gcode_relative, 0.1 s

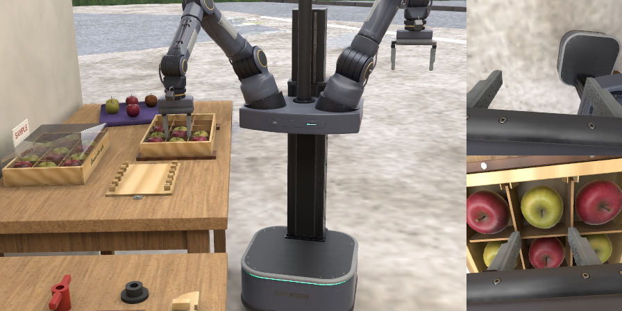R 533 -333 62, 0 0 -100, 25 -97 0, 62. L 252 401 251, 0 0 -100, 0 -100 0, 110. Base. Camera 2260 337 578, -92 -26 -31, -26 96 -3

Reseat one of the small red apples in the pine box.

T1 G91 G1 X-1.4 Y-0.6 Z8.5 A0.0 B0.0 C-0.2 S62.3
T2 G91 G1 X0.4 Y0.0 Z-0.1
